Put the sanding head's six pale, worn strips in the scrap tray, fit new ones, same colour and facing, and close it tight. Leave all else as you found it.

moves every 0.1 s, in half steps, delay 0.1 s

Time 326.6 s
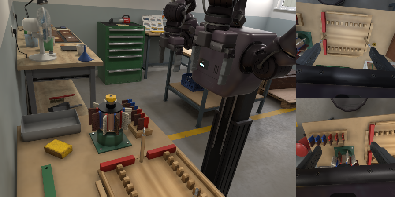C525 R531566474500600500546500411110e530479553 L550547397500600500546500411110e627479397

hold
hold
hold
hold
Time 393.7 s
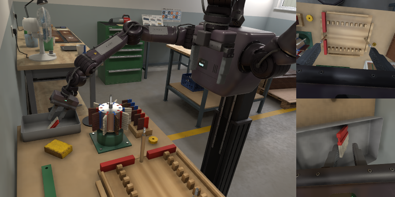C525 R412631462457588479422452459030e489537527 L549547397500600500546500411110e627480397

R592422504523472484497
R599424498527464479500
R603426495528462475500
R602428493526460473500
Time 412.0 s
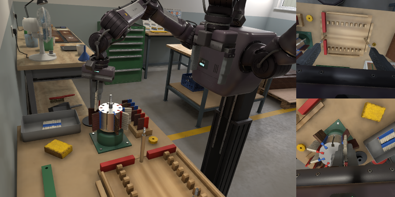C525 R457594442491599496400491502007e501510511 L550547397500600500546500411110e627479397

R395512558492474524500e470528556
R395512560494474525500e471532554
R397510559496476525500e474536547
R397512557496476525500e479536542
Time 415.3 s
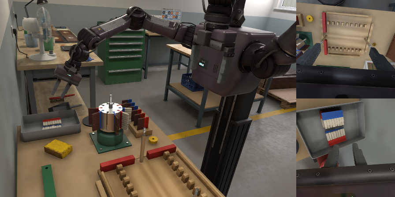C525 R415606473458589480414454476030e491524542 L550547398500600500546500411110e627480397

R613464494484558470500
R621484496484564470500
R625494495486566470500
R625498495488568470500e500498498
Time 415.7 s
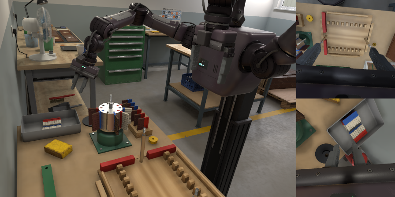C525 R440602471470594485406474524027e493522547 L550547398500600500546500411110e627480397

R623500494491570471500e504482489
R624500492493570473500e508466478
R626498489497570474500e511458472
R622498478499572474500e508466456
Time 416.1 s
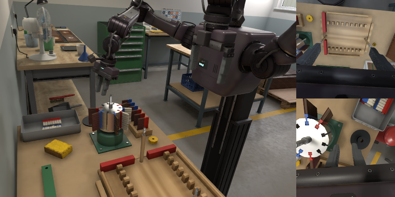C525 R467602469483598492429494570027e495516545 L550547397500600500546500411110e627480397

R615502463500574476500e507474440
R605506442502574477500e508478419
R588516435505566481500e504498410
R555540455504542487500e494524434
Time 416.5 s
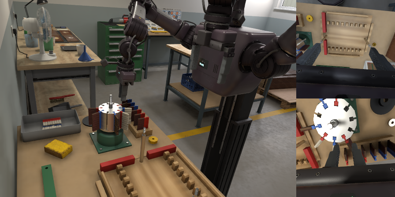C525 R489603457497600499475500597027e496512529 L550547397500600500546500411110e627480397

R523564484503516493500e489538461
R506564499500504498500e489536482
R501550504498500500473e492528489
R501526506
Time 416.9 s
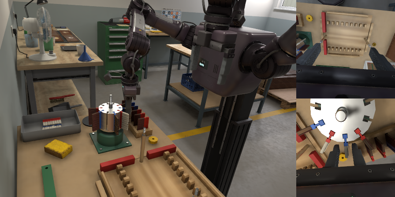C525 R492617455500600500483500599027e494519524 L550547397500600500546500411110e627480397

R503506504500500500500
R502498502
hold
hold
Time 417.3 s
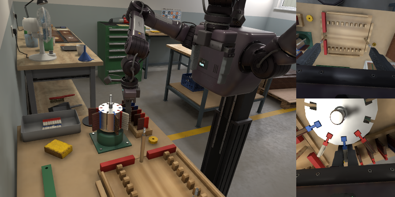C525 R492618455500600500483500599007e494519524 L550547397500600500546500411110e627480397

hold
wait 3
R498500502
hold
hold
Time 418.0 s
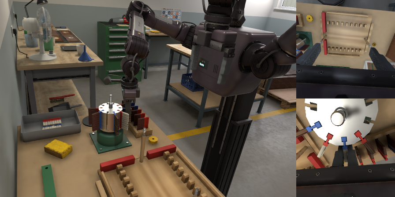C525 R492618455500600500483500599007e494519524 L550547397500600500546500411110e627480397

R501500504
hold
R501496504
R501478504
R500456502
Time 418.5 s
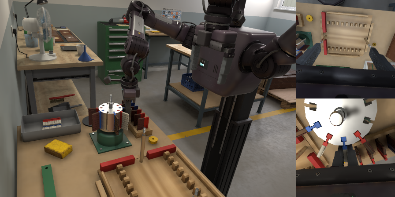C525 R492616455500600500483500598007e494518525 L550547397500600500546500411110e627480397

R500434502
R500420502e516458509
R500426502e523446506
R500440502e523452502
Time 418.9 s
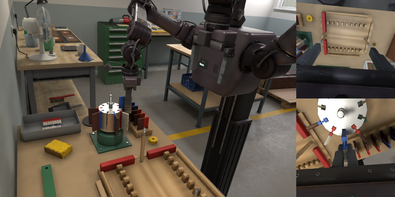C525 R492600455500600500483500599007e497509527 L550547397500600500546500411110e627480397

R500466502
R502488502
hold
hold
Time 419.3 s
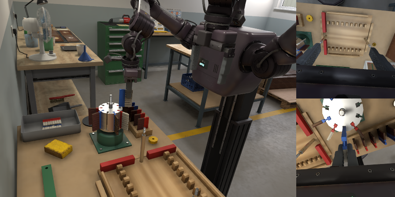C525 R492596455500600500483500599007e499506527 L550547397500600500546500411110e627480397

R478482522497514505500
R449468542494528509500
R422476553490540514500
R400490553487550517500
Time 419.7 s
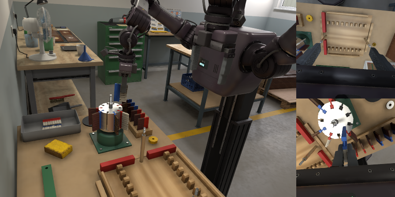C525 R481592462493600497502504600007e499506537 L550547397500600500546500411110e627480397

R386496535483554517500e495514540
R382498511483554517500
R380496489481552516500
R382498477480552514500
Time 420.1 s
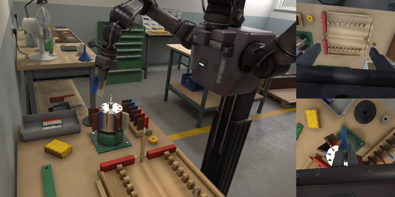C525 R458591467480597490537517592007e498508542 L550547398500600500546500411110e627480397

R381496473478550514500
R383496473474548513500e487526462
R384506474472546513500e486532458
R386520476474546511500
